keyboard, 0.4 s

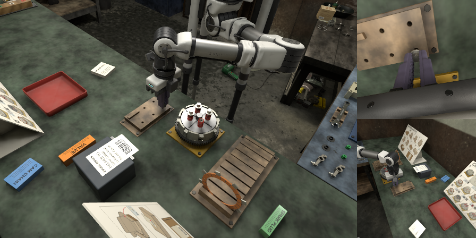R -12 559 580, 0 100 0, 66 0 76, 11. Base. Camera 610, 5 74 67, 100 -7 0

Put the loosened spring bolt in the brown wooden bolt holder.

> a2 f3 w2 x11
